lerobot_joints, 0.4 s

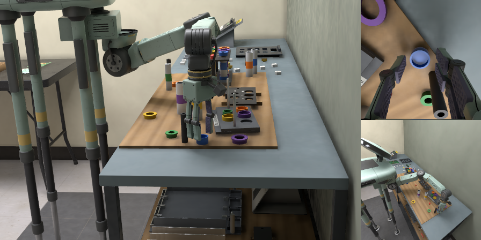R joints 28 111 95 74 69 91 -53, 476 -546 48, 0 0 -100, -74 -67 0, 49. Torso joints 573. Base. Camera 385 -1836 502, 2 95 -31, 100 -4 -5
{"j1.pos": 27.5, "j2.pos": 110.7, "j3.pos": 95.3, "j4.pos": 73.8, "j5.pos": 68.7, "j6.pos": 91.1, "j7.pos": -52.7, "grip.pos": 40, "t1.pos": 573.1, "forward.pos": 0.0, "left.pos": 0.0, "turn_left.pos": 0.0}

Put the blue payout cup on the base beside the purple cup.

{"j1.pos": 27.0, "j2.pos": 109.9, "j3.pos": 95.6, "j4.pos": 74.9, "j5.pos": 69.3, "j6.pos": 89.8, "j7.pos": -53.2, "grip.pos": 7, "t1.pos": 573.2, "forward.pos": -0.1, "left.pos": 0.0, "turn_left.pos": 0.0}
